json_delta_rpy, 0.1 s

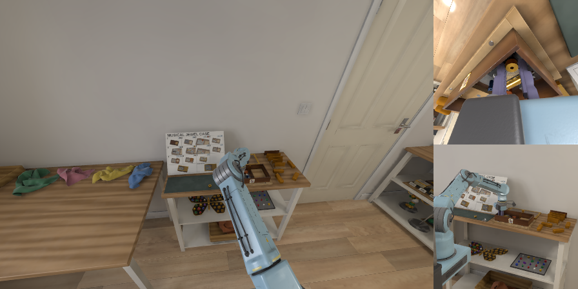R 722 -41 839, 0 1 -100, 53 85 1, 19. Base. Camera 29 176 1535, 85 -8 -52, -10 -100 0

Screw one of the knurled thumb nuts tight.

{"arm": {"position": {"x": -0.6, "y": -0.3, "z": 0.0}, "rotation": {"roll": 0.0, "pitch": 0.0, "yaw": -1.6}, "grip": 0.00}}
